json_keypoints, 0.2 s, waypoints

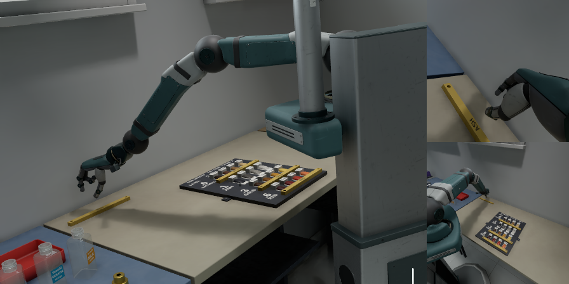R 549 619 69, 21 29 -93, 61 71 36, 21, tips 15 22 125, 15 71 126, 6 44 74. Base. Camera -978 708 582, 92 -31 -26, -34 -93 -11
{"arm": {"points": [523.1, 585.0, 181.3, 536.2, 605.0, 61.9, 561.1, 633.8, 76.5], "thumb": [15.5, 21.7, 124.9], "index": [15.3, 71.4, 125.7], "middle": [6.5, 43.6, 73.9]}, "base": [0.0, 0.0, 0.000]}

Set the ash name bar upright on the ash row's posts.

{"arm": {"points": [530.3, 579.8, 190.6, 528.9, 600.4, 71.1, 554.4, 623.5, 80.0], "thumb": [15.5, 24.7, 123.9], "index": [15.3, 69.4, 124.7], "middle": [6.4, 43.1, 73.5]}, "base": [-0.1, 0.0, 0.001]}
